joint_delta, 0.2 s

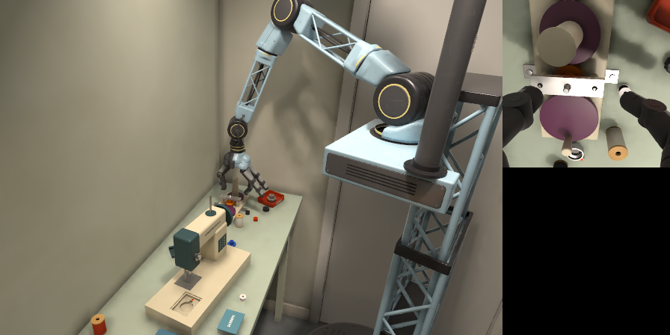R joints 14 62 15 105 134 -19 16, 678 -14 100, 1 0 -100, -93 -36 -1, 81, tips 0 -58 176, 30 125 157, 0 47 178, -30 125 157. Torso joints 765. Camera -188 999 817, 56 -72 -42, -78 -63 3

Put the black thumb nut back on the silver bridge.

R503493488524490520506481t500509500i500500501m500488500r500500500
